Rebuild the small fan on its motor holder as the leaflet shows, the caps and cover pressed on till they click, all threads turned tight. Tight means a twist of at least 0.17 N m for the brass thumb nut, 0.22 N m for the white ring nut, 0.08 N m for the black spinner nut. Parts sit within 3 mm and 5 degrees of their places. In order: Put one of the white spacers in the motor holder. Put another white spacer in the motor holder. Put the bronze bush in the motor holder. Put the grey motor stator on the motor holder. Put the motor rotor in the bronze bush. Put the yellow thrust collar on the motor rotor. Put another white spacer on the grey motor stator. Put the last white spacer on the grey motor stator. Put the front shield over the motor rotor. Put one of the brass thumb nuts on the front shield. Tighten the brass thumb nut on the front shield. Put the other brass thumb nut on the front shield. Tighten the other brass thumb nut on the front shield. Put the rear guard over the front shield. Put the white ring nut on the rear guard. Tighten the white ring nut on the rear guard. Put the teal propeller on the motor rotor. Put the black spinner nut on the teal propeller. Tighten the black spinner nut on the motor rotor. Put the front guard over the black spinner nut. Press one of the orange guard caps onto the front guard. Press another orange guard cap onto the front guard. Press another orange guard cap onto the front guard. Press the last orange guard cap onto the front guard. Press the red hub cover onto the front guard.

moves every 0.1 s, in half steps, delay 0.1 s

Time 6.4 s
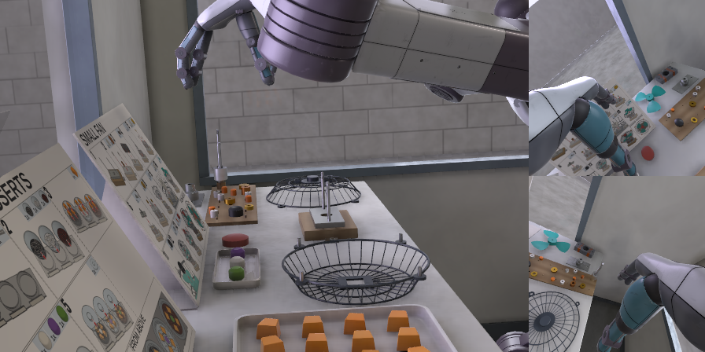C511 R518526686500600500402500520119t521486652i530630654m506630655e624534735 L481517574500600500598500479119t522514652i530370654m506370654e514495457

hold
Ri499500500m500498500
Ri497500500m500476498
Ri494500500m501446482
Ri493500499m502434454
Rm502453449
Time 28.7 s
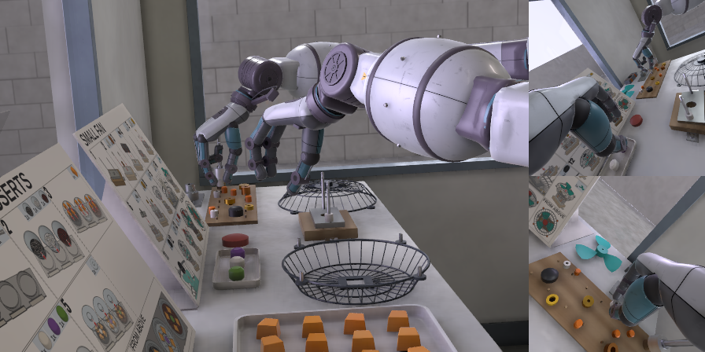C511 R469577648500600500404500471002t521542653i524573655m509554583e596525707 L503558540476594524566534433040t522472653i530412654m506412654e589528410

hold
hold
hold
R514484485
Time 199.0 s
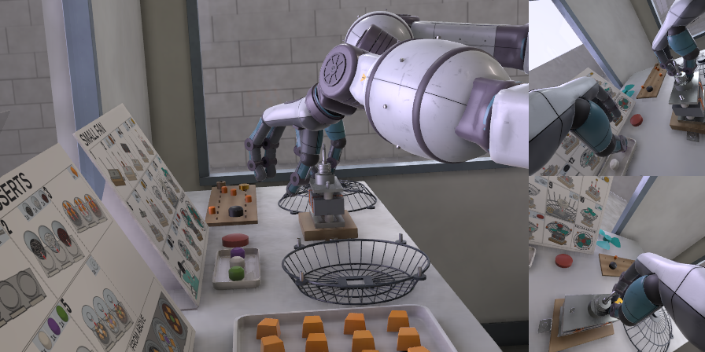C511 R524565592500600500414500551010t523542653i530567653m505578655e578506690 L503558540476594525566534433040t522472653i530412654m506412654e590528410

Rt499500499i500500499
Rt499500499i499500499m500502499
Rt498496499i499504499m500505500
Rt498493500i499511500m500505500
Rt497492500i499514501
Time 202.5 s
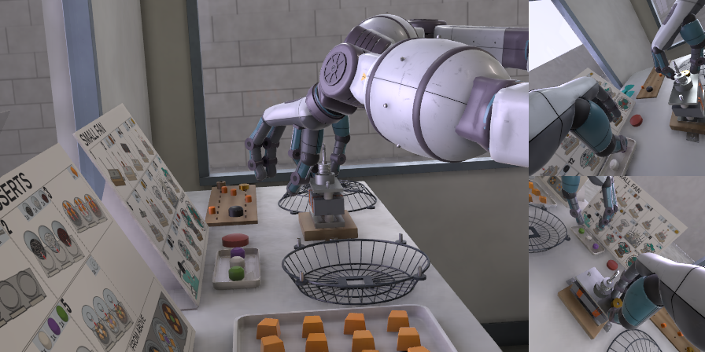C511 R525565593500600500408500460020t521535653i530575655m506575654e599510709 L503558540476594524566534433040t522472653i530412654m506412654e589528410

Rt500506499i500496499m500499499
Rt501517496i500488497m501496498
Rt503527491i500481493m501492496
Rt503528490i499481493m501491496
Rt503527490i499482493m500489495
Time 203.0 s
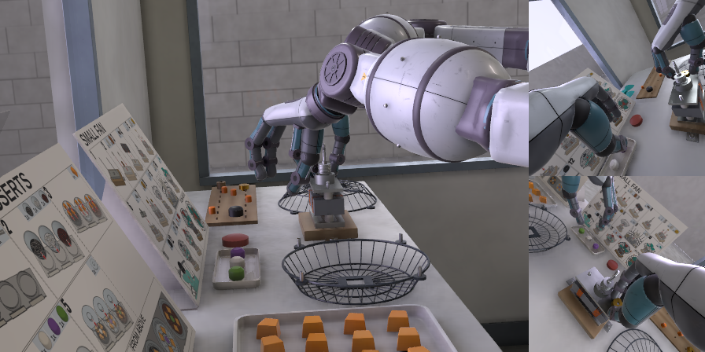C511 R525565593500600500408500460013t522540652i531571654m506575654e599510709 L503558540476594524566534433040t522472653i530412654m506412654e590528410

Ri499484494
Rt500524491m501488495
Rt499524491
hold
R499500504500504500500
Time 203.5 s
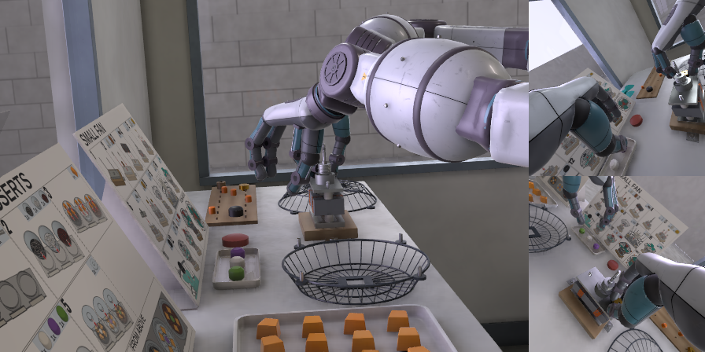C511 R525565593500600500408500460009t525542652i531568653m506574654e599510709 L503558540476594524566534433040t522472653i530412654m506412654e590528410

R499500504500520500500
R497500505500540500500t498524491i498487495
R497500505502560500500e460488470
R495500507502574500500
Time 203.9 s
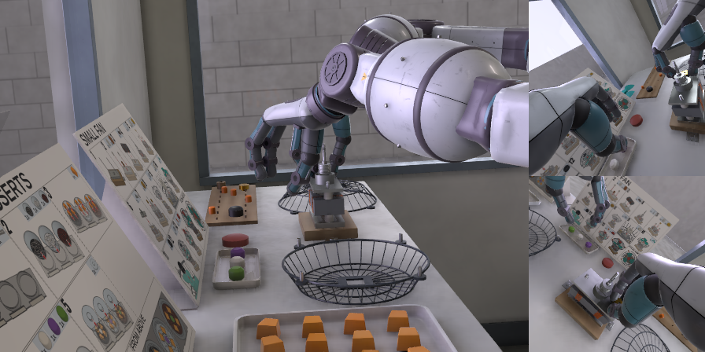C511 R525565593500600499403500476009t523542652i531568653m506576654e597510708 L503558540476594524566534433040t522472653i530412654m506412654e590528410

R495502509502580500500
R496502511502580500500i499490496m501484494e438486446
R498502513502572500500e444486449
R500502514502558500500e455490453
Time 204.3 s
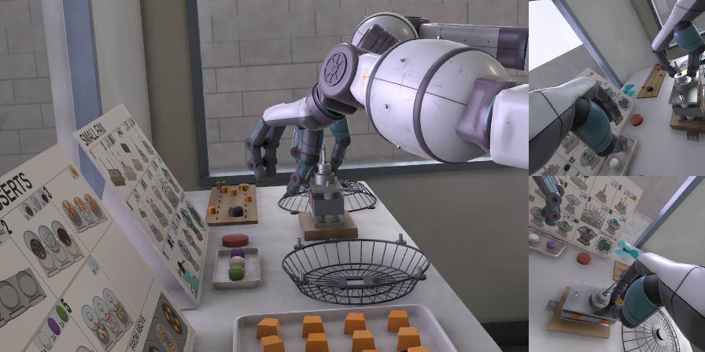C511 R524565592500600499404500527010t519541652i530565652m507578655e586508698 L503558540476594524566534433040t522472653i530412654m506412654e590529410

R502502514502536500500t506525491i499493497m500485494e475494474
Ri499491496m499486495e490498488
R505502515502508498500
R505502515
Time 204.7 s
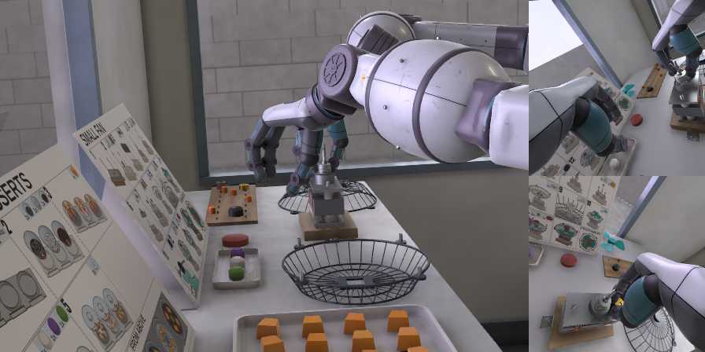C511 R524565592499600500411499545009t518541652i530562651m505578655e580506692 L503558540476594525566534433040t522472653i530412654m506412654e589529410

Rt506528490i499490496m501484495
Rt501513496i499496498m501492497
Rt493494501i500504501m500500499
Rm500501499
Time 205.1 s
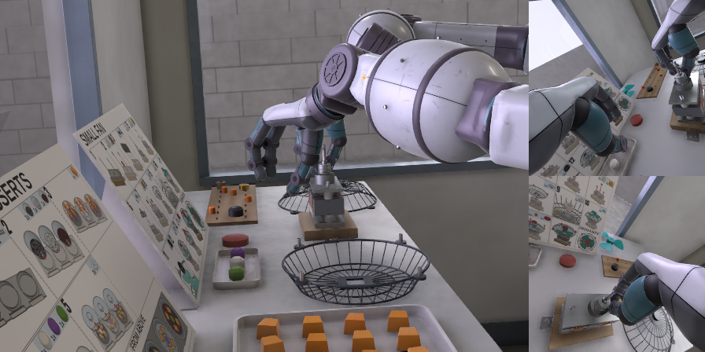C511 R524564592499600499412500547001t526546651i530557649m505579656e579506692 L503558540476594525566534433040t522472653i530412654m506412654e589529410

Rt493493501i501506502
Ri501507503m501501500
Rt498498500
Rt499495500i501513504m500504499
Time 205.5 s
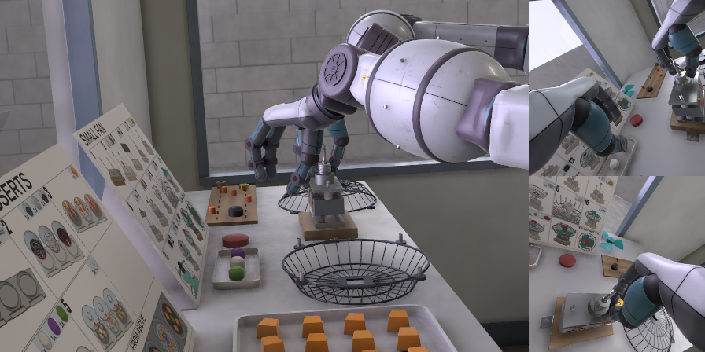C511 R524564592500600499412500547010t519539652i531558649m505581656e579506692 L503558540476594525566534433040t522472653i530412654m506412654e589529410

Rt501494501i500525506m500505499
Rt502496501i500531506
Ri500535507m501500500
Ri499536507m501498500
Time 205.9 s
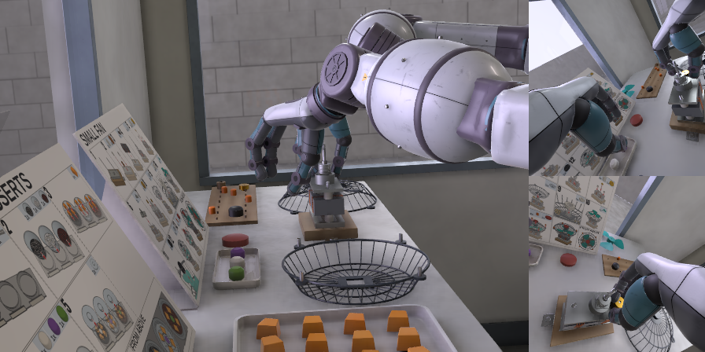C511 R525564592500600499411500546022t520534653i531568649m505586655e579506692 L503558540476594525566534433040t522472653i530412654m506412654e589529410

Rt501500500i497536506m500497499
Ri498508501
Ri500488500
Ri501483499m500499500
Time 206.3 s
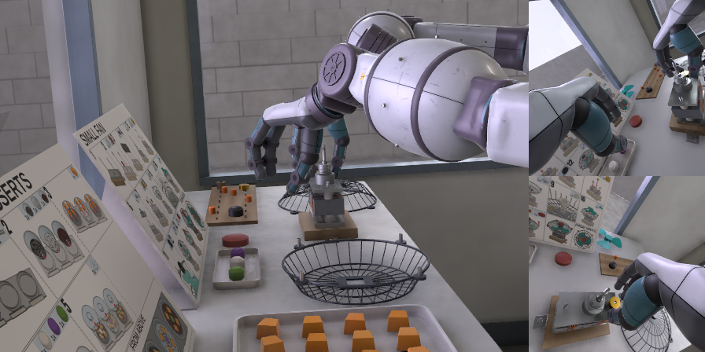C511 R525565595500600500412500547036t522534653i529598655m505583654e581506693 L503558541476594524566534433040t522472653i530412654m506412654e589529411

Ri501488499
hold
R500498500t501503500i500496499
R500482498t501506499i500496499m500498500
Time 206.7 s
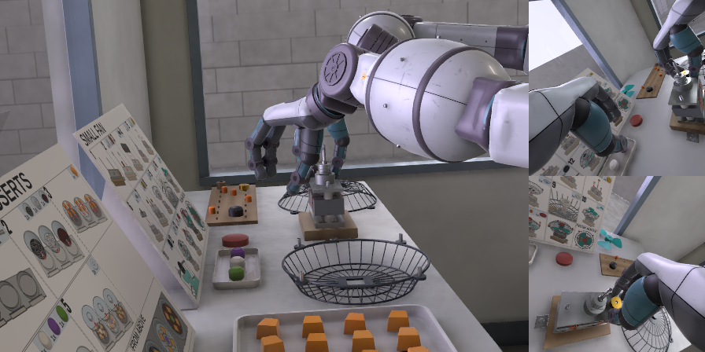C511 R525565594500600500412500547027t521534653i530582654m505582654e580506693 L503558541476594524566534433040t522472653i530412654m506412654e589529410

R500466498t501507498i500496499
R500468498t500497500i500501500m500501500
Ri500502501
hold
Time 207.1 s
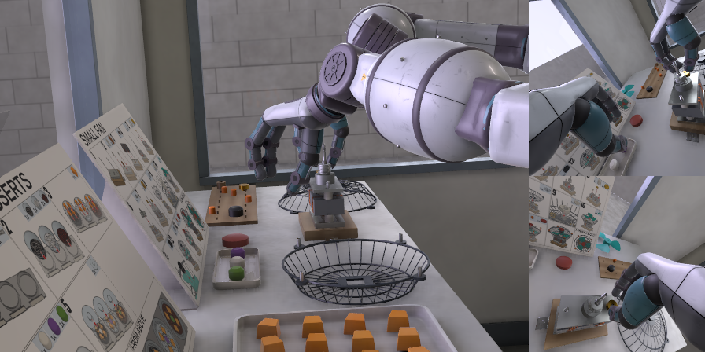C511 R525560594500600500412500547023t522537652i530580654m505582654e580504693 L503558540476594524566534433040t522472653i530412654m506412654e589529410

Rt500498501
hold
Rt500498501i500503501m500499500
Rt500489502i499514503m501491495
Rt500473502i496531502m502477473
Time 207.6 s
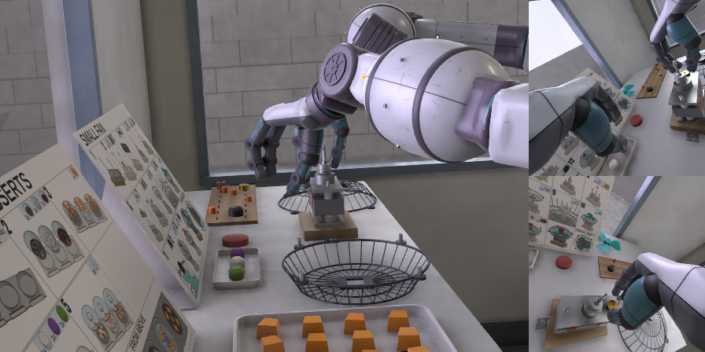C511 R525560594500600500412500547030t521533654i530584655m505582654e580504692 L503558540476594524566534433040t522472653i530412654m506412654e589529410

Rt500462500i494535499m502475454
Rt500465497i495530496m500483454
Rt501478496i496520495m501494468
Ri497509497
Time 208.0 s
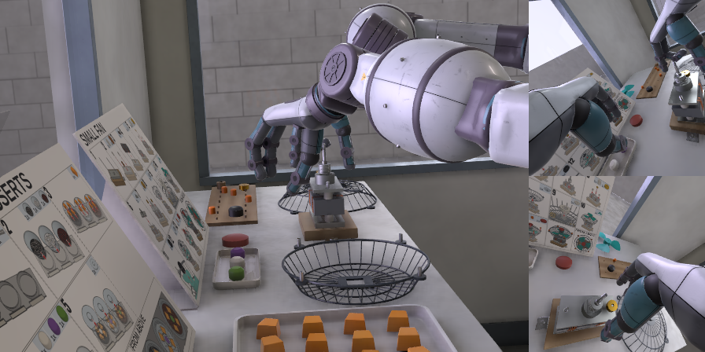C511 R524560594500600500412500547077t521492654i524624655m508554604e580504692 L503558541476594524566534433040t522472653i530412654m506412654e589529410

Rm500500494
Rm500500497
hold
hold
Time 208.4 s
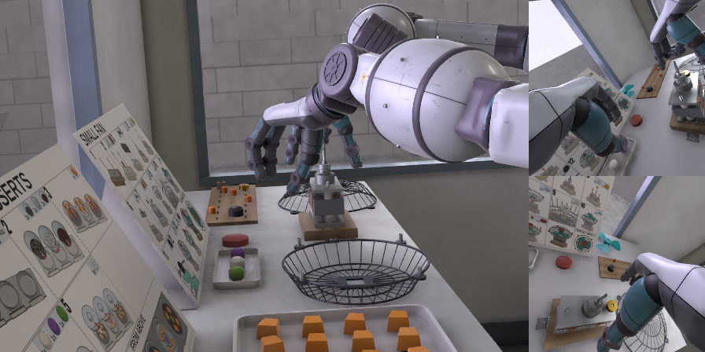C511 R524560594500600500412500547085t522487652i522630653m508554593e580504692 L503558541476594524566534433040t522472653i530412654m506412654e589529410

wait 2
R491494518500492500500t500506501i500499500
R480490536500482500500t499510501i499495501
R465500567500470500500t499512501i499493502e565504560
R454518587500460500500t499511500i499491501
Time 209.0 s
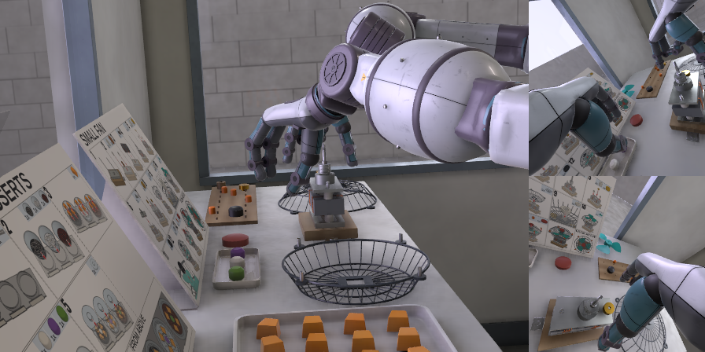C511 R523559597500600501409500542078t522492653i522627653m508554593e583505696 L503558540476594525566534433040t522472653i530412654m506412654e589529410

R447528603500454500500t500511500i500490500
R445530603498454500500t500511500i500489500
R445530603498454500500t500511500i500490500e587528560
R447530603498454500500t500511500i500490500e577520548
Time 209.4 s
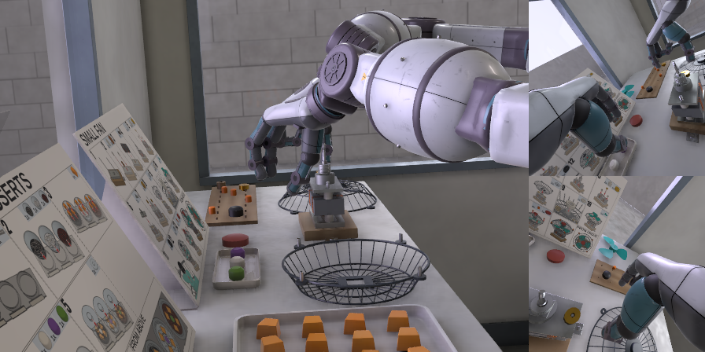C511 R511564617501600501401501511055t521508653i521613655m508554593e604510712 L503558541476594524566534433040t522472653i530412654m506412654e589529410

R447528603498454502500t500511500i500490500e570516541
R447530603496454503500t500510500i500490500e554520529
R445530603496454501500t500509500i500489500e540518521
R445530603498454500500t500508500i501489500e527516514
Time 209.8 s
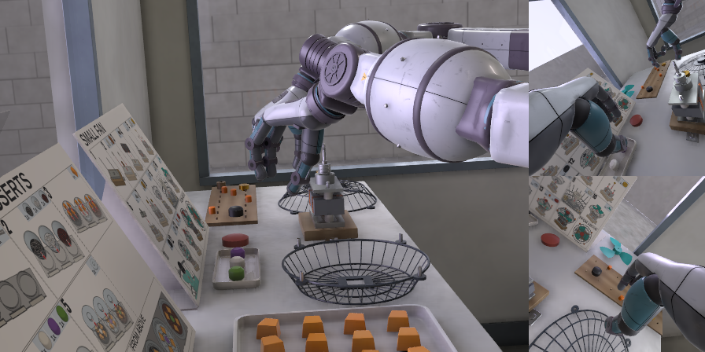C511 R500570637501600501402501479035t521521653i521600655m508554593e614514718 L503558540476594524566534433040t522472653i530412654m506412654e589529410

R444526601498454502500t500508500i501489500
R446528601498454502500t500498500i500499500
R448530598498454500500t501506499i501492499m500500499
R449528594500456500500t500499500i500498500m500500501
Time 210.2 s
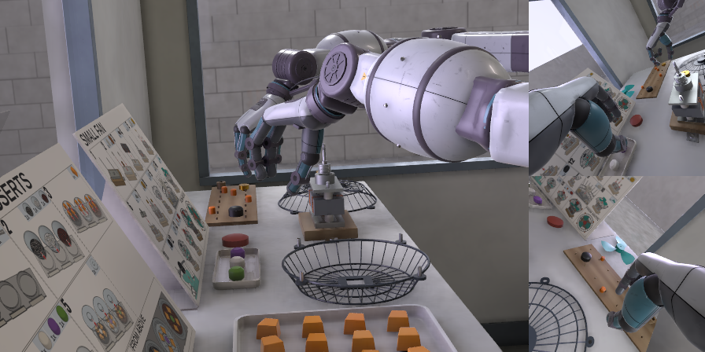C511 R489575657500600500414500449025t521527653i522591655m508554593e613518718 L503558540476594524566534433040t522472653i530412654m506412654e589528410

R457524579500464500500t500503500i500496500m500500501
R467516556500472502500t500502500i500497500m500500501e469510483
R483508531t501515497i502485497m500500497
R494502511502494502500t500501500i500499500m500501500
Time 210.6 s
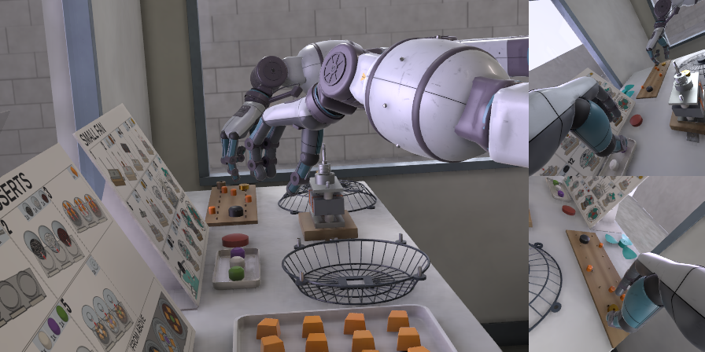C511 R481580671500600499428500430019t522531653i523585654m508554593e607521715 L503558541476594524566534433040t522472653i530412654m506412654e589528410

Rt500504499i500496499m500500499
Rt499494502i499507502m500500502
Rm500500501
R500506500
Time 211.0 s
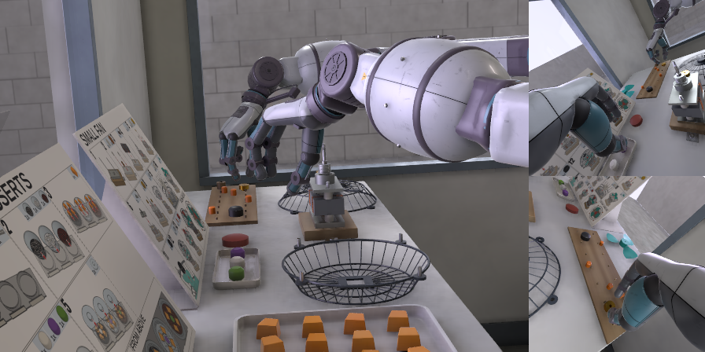C511 R481580672500600500429500429015t521533653i523582654m508554593e607521715 L503558541476594524566534433040t522472653i530412654m506412654e589528410

R500518498t500499500
R502528498
R500530498
R500522500
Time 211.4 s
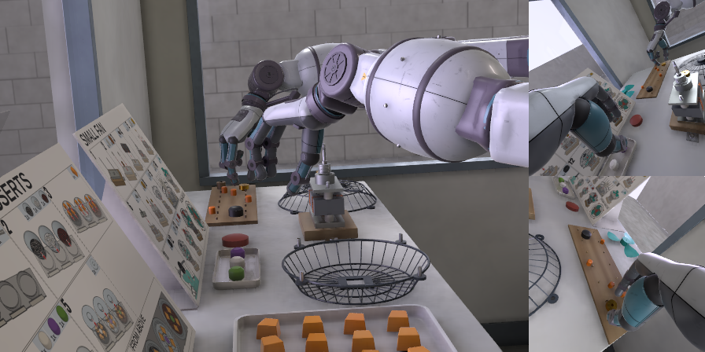C511 R481584671500600500429500430018t521531653i523585655m508554593e607522714 L503558540476594524566534433040t522472653i530412654m506412654e589528410

hold
R500502500
hold
hold
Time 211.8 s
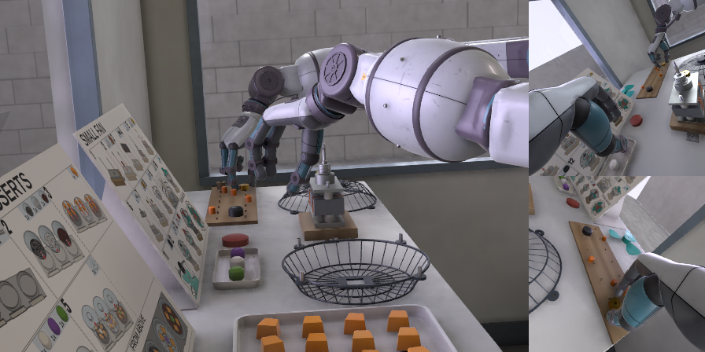C511 R481586671500600500429500430018t521531653i523585655m508554593e607523714 L503558540476594524566534433040t522472653i530412654m506412654e589528410

Rt500504500i500495500
Rt500505500i500494500
Rt500505500i501493500
Rt500504500i501493500
Rt500499500i500496500
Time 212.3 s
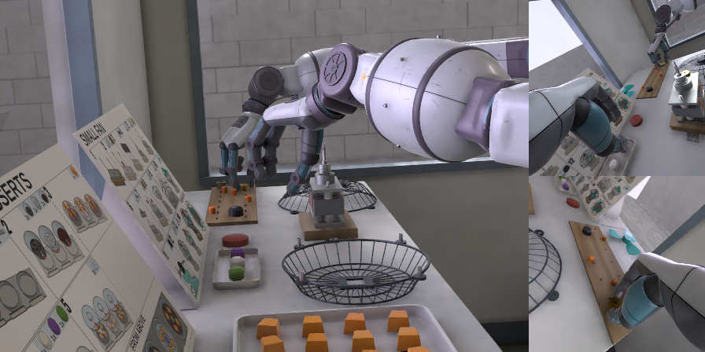C511 R481586671500600500429500430011t521536653i523579655m508554593e607523714 L503558541476594524566534433040t522472653i530412654m506412654e589528410

Rt501504499i501494498m500500499
Rt501510497i502490496m500499496
Rt501516496i502487496
R500492500t501515496m500500496
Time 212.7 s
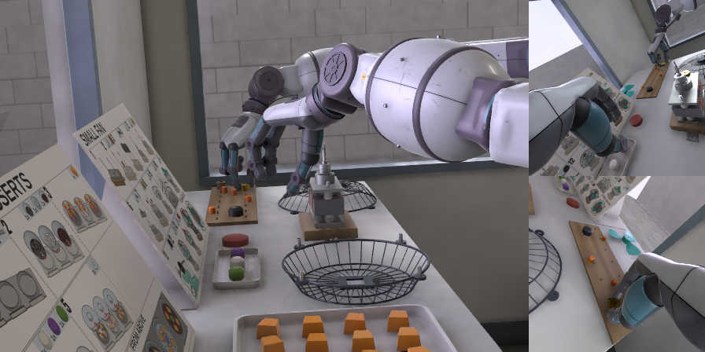C511 R481586671500600500429500430010t521535653i524576655m508554592e607523714 L503558541476594524566534433040t522472653i530412654m506412654e589528410

R500478500i502487496m500500496
R500464500m500500496
R500454500m500500496
R500460500500500498500
